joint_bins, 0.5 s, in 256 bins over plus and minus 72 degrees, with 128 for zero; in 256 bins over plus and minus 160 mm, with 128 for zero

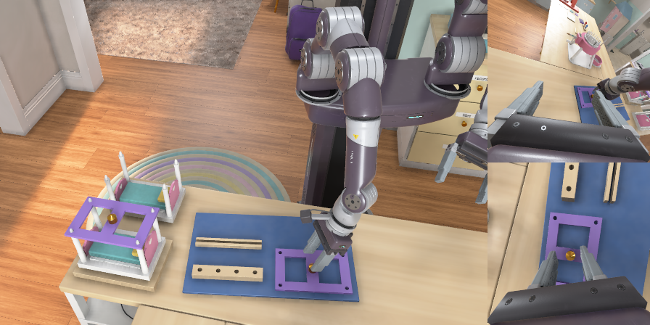R joints -1 34 47 74 -47 30 -55, 476 -255 69, 6 -37 -93, -99 -16 0, 44. L joints -2 -5 49 119 -44 -45 -145, 449 69 268, 67 -52 -53, -41 -85 32, 94. Torso joints 727. Base. Camera 1100 -484 1007, -72 6 -69, 8 100 0

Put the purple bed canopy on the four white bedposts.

128 132 133 122 120 125 137 120 128 128 128 128 128 128 128 255 128 128 128 128
